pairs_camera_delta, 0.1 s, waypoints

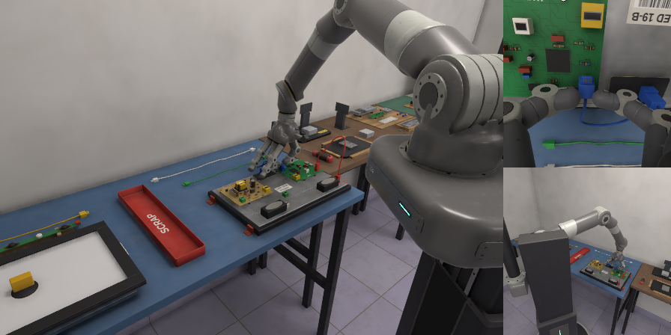R 108 -7 1290, -7 90 44, -77 23 -59, 12, tips 0 -20 156, 30 116 164, 0 16 158, -30 116 164. Base. Camera 1447, 3 -89 -46

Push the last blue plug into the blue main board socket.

position x=+0 y=+8 z=+3 rotation rx=-0.1 ry=+0.0 rz=+0.0 grip=-1 thumb thumb_x=+0 thumb_y=+1 thumb_z=+1 index index_x=+0 index_y=+6 index_z=-5 middle middle_x=+0 middle_y=-1 middle_z=+1 ring ring_x=+0 ring_y=+8 ring_z=-6 | base forward=+0 left=+0 turn_left=+0.0
